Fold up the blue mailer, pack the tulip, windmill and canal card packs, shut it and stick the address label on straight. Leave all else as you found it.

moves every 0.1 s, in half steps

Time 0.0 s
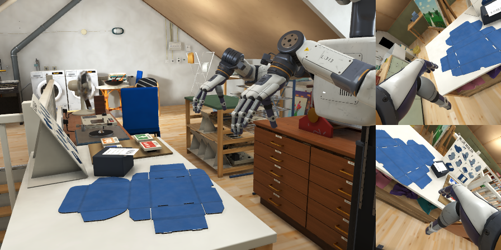C513 R526554572500600500406500465096t515488623i521606624m504606625r487607622l472604602e586528652 L546546459500600500594500535096t515512623i521394624m504394625r487393622l472396602e613526402

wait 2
Li501500500r500511501l500502501
Li502500500m501500500r500542494l502524507
Li502500500m502500500r502563467l506554496
Lr503551448l507561468
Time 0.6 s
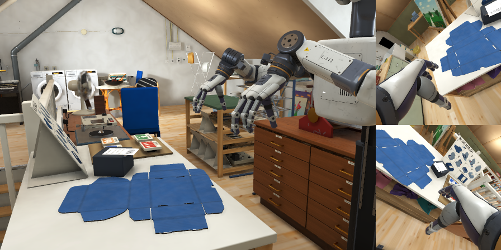C513 R526554572500600500406500465096t515488623i521606624m504606625r487607622l472604602e586528652 L546546459500600500594500535096t515512623i523395624m505394625r488437614l474423609e613526402

Ll505539455
Ll501512464
Ll500500486
Lr500499495l501500495
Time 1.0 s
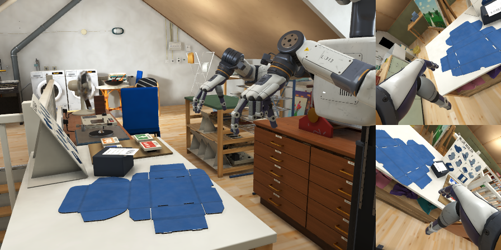C513 R526554572500600500406500465096t515488623i521606624m504606625r487607622l472604602e586528652 L546546459500600500594500535096t515512623i523394624m506394625r490461571l478462563e613526402

Ll501499497
Ri501500500r500489501l500498501 Lr500500498l501500498
Ri502500500m501500500r500458494l502476507 Lr500500499l500499499
Ri502500500m502500500r502437467l506446496
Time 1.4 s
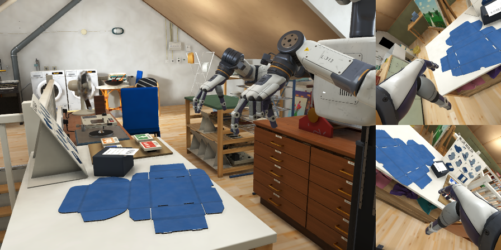C513 R526554572500600500406500465096t515488623i522605624m504606625r487590622l472598605e586528652 L546546459500600500594500535096t515512623i523394624m506394625r490460567l479462560e613526402

Rm502500500r503449447l507439468 Ll500499499
Rr502477457l505461455
Rl501489465
Rr500500496l500501484
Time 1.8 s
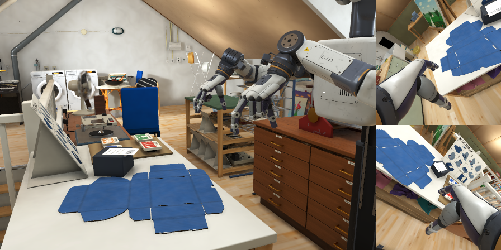C513 R526554572500600500406500465096t515488623i523606624m506606625r490540572l479537570e586528652 L546546459500600500594500535096t515512623i523394624m506394625r490460566l479461560e613526402

Rr500500498l500501494
Rr500500495l501500497
R501500494496500498500r500500498
R505502487491502494500r500500498
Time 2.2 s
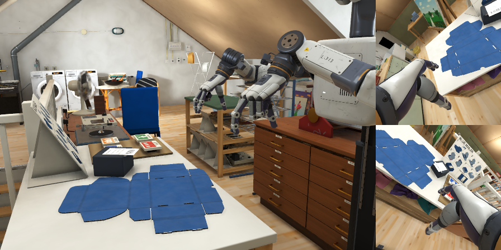C513 R526554572500600499406500465096t515488623i523606624m506606625r490540567l479539560e586528652 L546546459500600500594500535096t515512623i523394624m506394625r490460566l479461560e613526402

R510504476483504490500r500501499e499502498
R513504466477506484500e497500500
R519502457468510479500e497500500
R523500450462512473500e496500498
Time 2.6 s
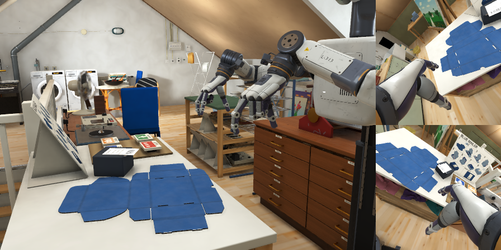C513 R529554565510598484405505468096t515488623i523606624m506606625r490540567l479539560e586528652 L546547459500600500594500535096t515512623i523394624m506394625r490460566l479461560e613526402

R525496441455516468500e495502496
R527488434451518461500e494506495
R529482431447522452500e492506496
R530472428442526445500e494508495
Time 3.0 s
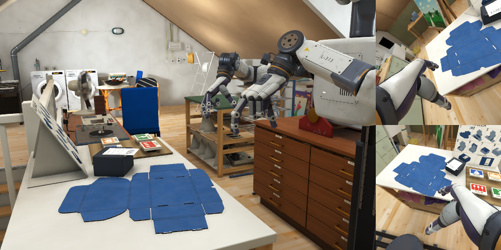C513 R536552551530582451405521476096t515488623i523606624m506606625r490540567l479539560e584529651 L546546459500600500594500535096t515512623i523394624m506394625r490460566l479461560e613526402

R526462428439530438500e494506495
R521450429438534429500e491502494
R510440434435536418500e489502495
R499432442437538410500e488502494
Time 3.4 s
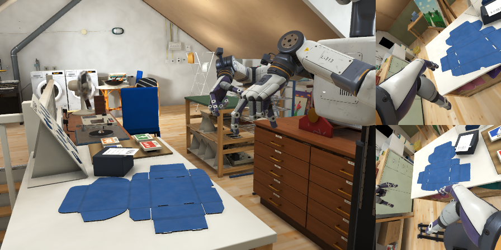C513 R540543537543543420416550481096t515488623i523606624m506606625r490540567l479539560e583530650 L546547459500600500594500535096t515512623i523394624m506394625r490460566l479461560e613526402

R483428451436542398500e488502494
R466428463437542393500e488502494
R450432474437544383500e488502494
R432442487437544376500e488498494
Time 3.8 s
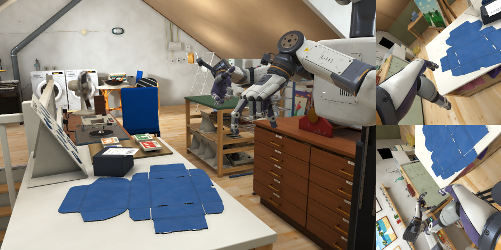C513 R534524527517470406466588466096t515488623i523606624m506606625r490540566l479539560e580530649 L546546459500600500594500535096t515512623i523394624m506394625r490460566l479461560e613526402

R416456498437542368500e487500492
R401470508435542365500e485506489
R389478509431542363500e475512481
R379484509424542363500e463516472
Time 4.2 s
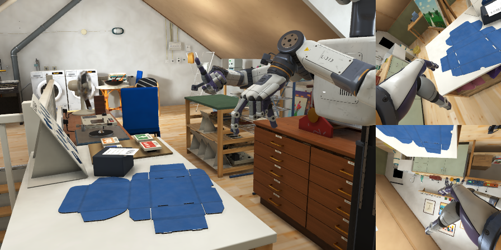C513 R512516529448447433528564429096t515488623i523606624m506606625r490540566l479539560e577531646 L546546459500600500594500535096t515512623i523394624m506394625r490460566l479461560e613526402

R381496505420540365500
R391522501422538364500
R407546492425536365500e448510454
R427564483429536364500e445498453
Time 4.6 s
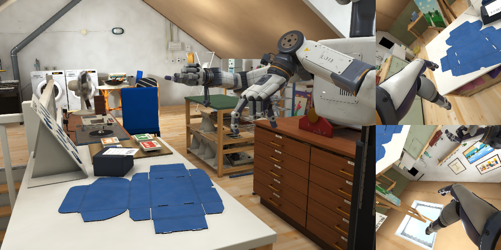C513 R488521531404497472528485405096t515488623i523606624m506606625r490540566l479539560e567534638 L546546459500600500594500535096t515512623i523394624m506394625r490460566l479461560e613526402

R453576474435536369500e447490452
R475580468446538377500e448486451
R490566465460542394500e447476449
R500546468475542412500e448468446
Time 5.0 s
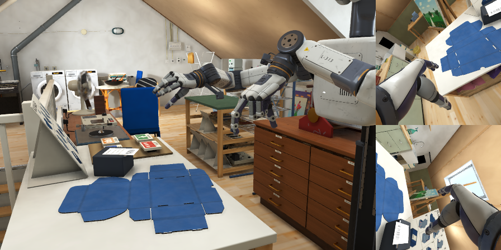C513 R482538526426565483472447420096t515488623i523606624m506606625r490540566l479539560e557531628 L546546459500600500594500535096t515512623i523394624m506394625r490460566l479461560e613526402

R509528471488540428500e450464442
R519518475496538439500e456458448
R525512480502536447500e460456447
R531506488506536452500e466448451
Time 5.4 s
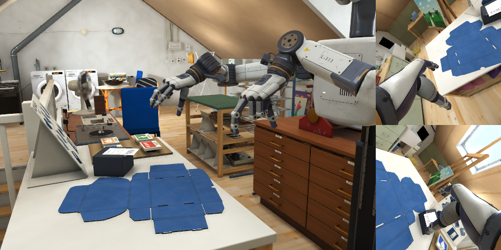C513 R486544521458591495432465435096t515488623i523606624m506606625r490540566l479539560e547523617 L546546459500600500594500535096t515512623i523394624m506394625r490460566l479461560e613526402

R535500495511534456500e470450450
R539496500512534462500e475448454
R537498508512534465500e481456462
R530514528506540464500
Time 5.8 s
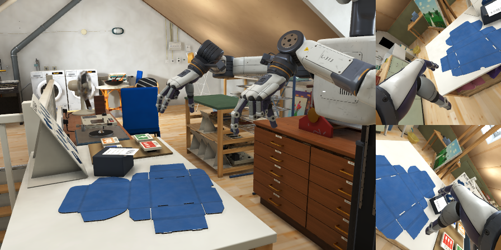C513 R494545521482598507414488450096t515488623i523606624m506606625r490540566l479539560e543513609 L546546459500600500594500535096t515512623i523394624m506394625r490460566l479461560e613525402

R517536549499542464500
R506546554495536469500e509532520
R500544549494528477500e512536524
R500536539493524483500e510528518
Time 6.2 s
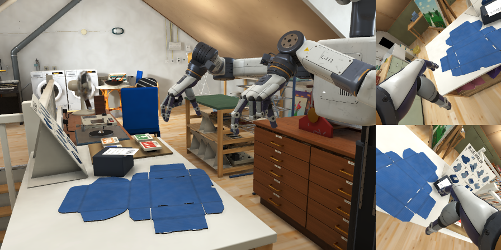C513 R498551530507599507404509474096t515488623i523606624m506606625r490540566l479539560e544517611 L546546459500600500594500535096t515512623i523394624m506394625r490460566l479461560e613526402

R502528530495520486500e510520518
R501520522498514490500e507518510
R500514514498508494500e505512507
R500508507
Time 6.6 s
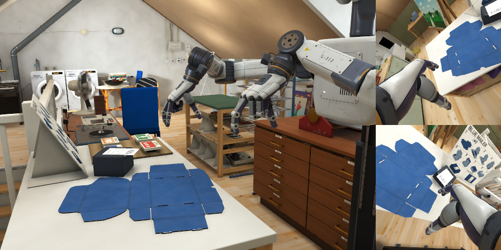C513 R498557535517599503402517486096t515488623i523606624m506606625r490540566l479539560e545521614 L546546459500600500594500535096t515512623i523394624m506394625r490460566l479461560e613526402

hold
R500498500
hold
hold
R479526498 L460526489500504497500
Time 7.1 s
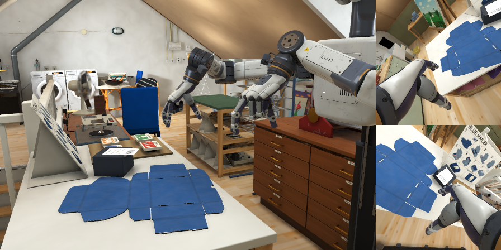C513 R499557536517599502402517487096t515488623i523606624m506606625r490540566l479539560e545521614 L546546459500600500594500535096t515512623i523394624m506394625r490460566l479461560e613526402

R459550494 L420554476503508493500
R447570493 L395574466503512490500
R445568492 L394572467501512492500
R449568494 L394570467501512492500
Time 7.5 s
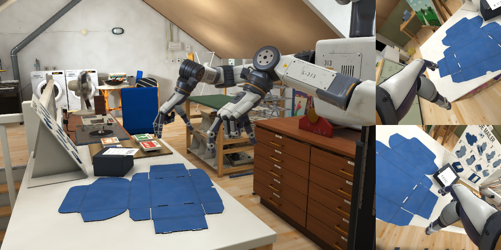C513 R491567535517598503402518487096t515488623i523606624m506606625r490540566l479539560e544526610 L531557454505600501595495530096t515512623i523394624m506394625r490460566l479461560e609530405

R452562494 L399568471503512493500
R452566494 L398570469503512493500e457510543
R454568493e492518471 L397572467501512494500
R462566495500502500500 L394570467501510494500
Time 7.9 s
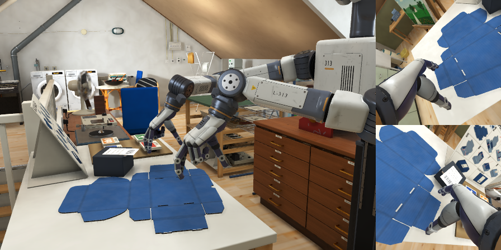C513 R480582533518598503403518487096t515488623i523606624m506606625r490540566l479539560e543531604 L509572447512599502597487521096t515512623i523394624m506394625r490460566l479461560e600533414

R473560497 L398572469501510494500
R486552498 L414574475502510496500
R494546499 L430576481500508497500
R498536501 L456572487
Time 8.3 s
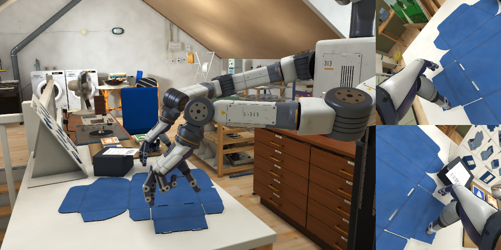C513 R476593533518598502402518487096t515488623i523606624m506606625r490540566l479539560e543534601 L491587442517598503597482514096t515512623i523394624m506394625r490460566l479461560e588534431

R500530500 L479564495500502500500
R500524500 L495552496
R502520499 L497540500
R503516500500500500500 L499522498
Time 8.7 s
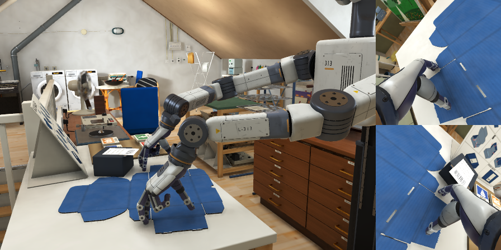C513 R476597533517599502402517487096t515488623i523606624m506606625r490540566l479539560e543537600 L489597441517598503598483513096t515512623i523394624m506395625r490460566l479461560e586536439

L500518500
Li501500500m501498500
L500516500
Rm501500501
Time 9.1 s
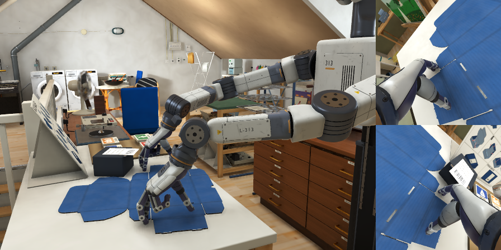C513 R476597533515599502402515487096t515488623i523606624m506606625r490540566l479539560e543537601 L488597441515599502598485513096t515512623i524395624m506396625r490460566l479461560e586537438

R503510500 L504512499m500497501
R512504499 L513506501i500499500m500496501
R524502496499498496500 L530502498501498494500
R540502487499494496500m501497501 L559504493501494494500e548516425
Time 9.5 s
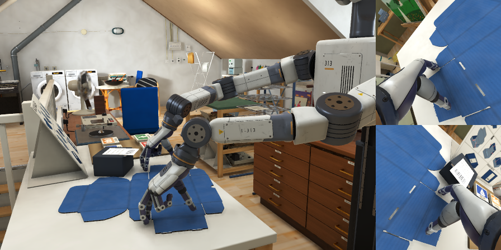C513 R478597533516599502402516487096t515488623i523606624m506609625r490540566l479539560e544537602 L490597441516599502598484513096t515512623i524394624m506389625r490460566l479461560e589538434

R553502482500490497500 L580504488502490496500
R558502479502488496500m501496501 L590506486502490496500m500504501
R557502480500488497500m500496501 L588506487502490496500m500505501
R554504479500488497500 L586504486502490496500m500506501
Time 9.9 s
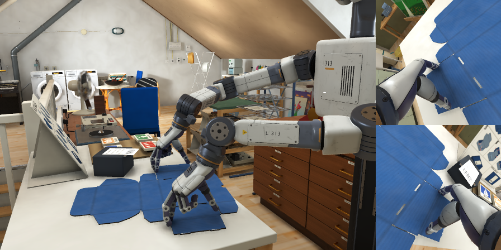C513 R488597529516599503403516480096t515488623i523606624m507607626r490540566l479539560e545538605 L506597439515599503597484519096t515512623i524394624m507390625r490460566l479461560e602542417

R554504479500490497500i501500500 L585504489502488496500
R556504478500490497500e502498506 L587504488499488496500m499506501
R552504480500490497500 L584506487499490496500
R545504483500490497500 L581506487502490496500m499504500
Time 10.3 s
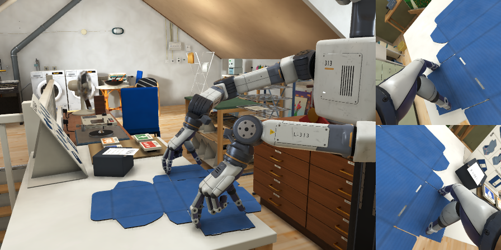C513 R499597525515599505405516473096t515488623i524606624m506606626r490540566l479539560e546538607 L523597436515599504595484526096t515512623i524395624m507394626r490460566l479461560e615544407

R537504486500492497500m501497500 L572504488502490496500e555496464
R532504490500494497500 L562504491502492496500
R524504493500496497500 L544504493
R512504496m500499500 L522504497500498497500
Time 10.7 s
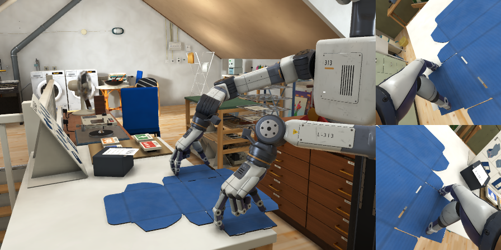C513 R505597523516599505406516469096t515488623i524606624m507605625r490540566l479539560e546538607 L535597435515599505594484531096t515512623i524394624m506395625r490460566l479461560e624544401

R503504498500498497500i499500500 Lm500501501
hold
hold
R496466505501492504500m500500501 L483476517502510499500
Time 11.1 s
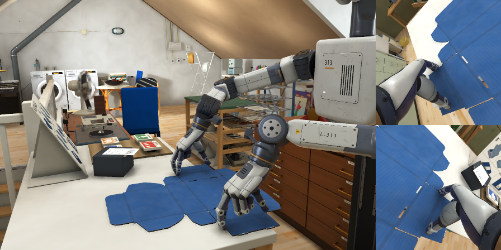C513 R506597523516599505407517469096t515488623i523606624m506605625r490540566l479539560e546538607 L535597434515599505594484531096t515512623i524395624m506395625r490460566l479461560e625544400

R497436510501482509500 L464450535503524500500m500500501
R518438505500470517500m500501500 L461448549501540504500m500499500
R550472499502460523500 L473474553499552506500m500498499
R572494491502452528500 L483494549500556507500
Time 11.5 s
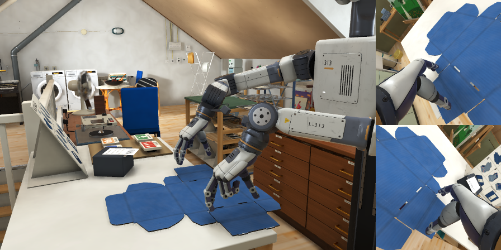C513 R509587524504600508413507452096t515488623i523606624m506606626r490540566l479539560e548534613 L529589443514599502599486507096t515512623i524395624m506395626r490460566l479461560e619542403

R575500489502452528500 L485502545503556508500
R575504489502452528500 L486504546503556508500
R575504489501452529500e517498532 L484504548503556508500
R575502492500452527500e518500529 L486504549502558506500e480498514
